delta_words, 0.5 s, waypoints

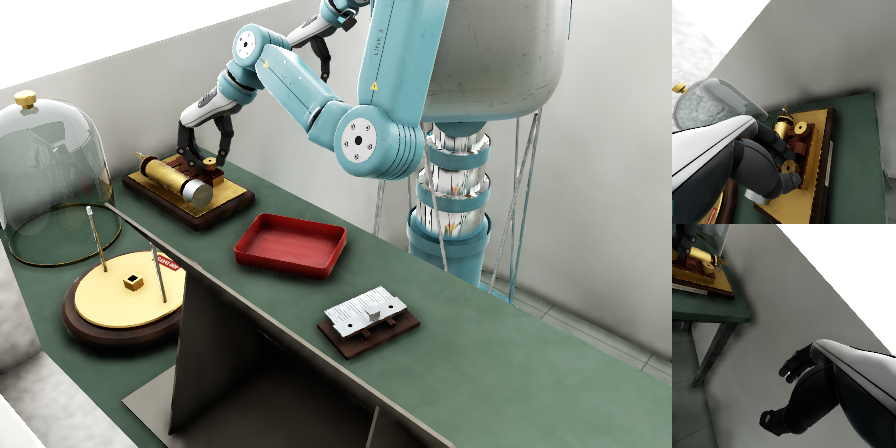R -68 522 1274, 0 100 0, -98 0 22, 55, tips 15 12 124, 21 82 126, 4 82 125. L -224 547 985, 0 100 1, 100 0 10, 16, tips 15 -31 124, 24 -61 125, 6 -62 125. Base. Camera 617, -1 57 82, 100 1 0

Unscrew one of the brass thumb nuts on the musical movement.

R right 0 open 1t500499500i500501500m500500500 L right 1 tipnear 1 ccw 28 close 14t501486496i499505498m500508497 B500500500
